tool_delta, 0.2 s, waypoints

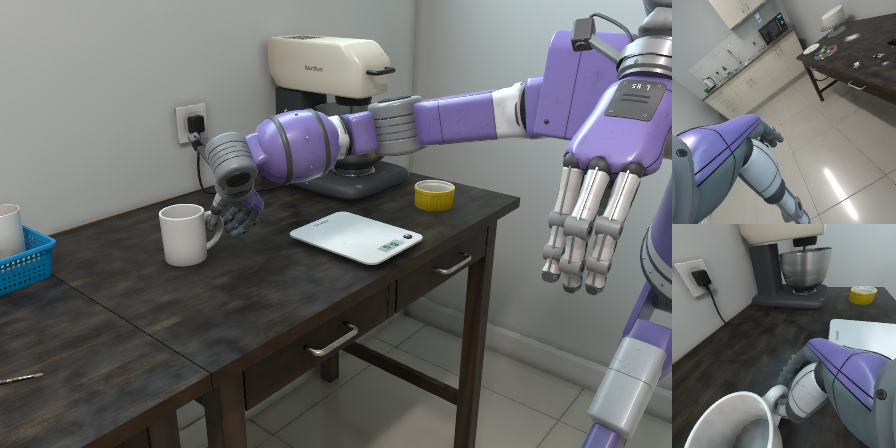R -221 432 1074, -55 80 25, 59 16 79, 20, tips 15 29 124, 21 65 125, 4 65 125, -12 65 122. L 208 210 466, 0 100 0, 66 0 75, 96, tips 15 12 123, 21 -106 124, 4 -106 125, -13 -107 122. Camera 489, 0 37 93, 100 1 0

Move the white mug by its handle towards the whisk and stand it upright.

R500500500500500500491t500504500i500495500m500495500r500495500 L500500500
